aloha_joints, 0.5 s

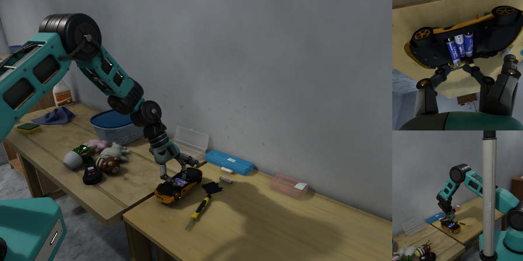R joints -58 56 95 28 24 4, 412 375 821, 38 -20 -90, 72 67 16, 20, tips 0 -19 122, 19 79 114, 0 16 123, -19 79 114. Camera 452 -389 1318, 2 92 -40, 100 -4 -4
[-1.011, 0.973, 1.660, 0.487, 0.421, 0.074, 0.19, 0.000, -0.019, 0.122, 0.019, 0.079, 0.114, 0.000, 0.016, 0.123, -0.019, 0.079, 0.114]

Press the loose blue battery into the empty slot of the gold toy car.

[-0.872, 0.921, 1.636, 0.235, 0.523, 0.779, 0.03, 0.000, -0.010, 0.122, 0.019, 0.086, 0.109, 0.000, 0.007, 0.123, -0.019, 0.086, 0.109]
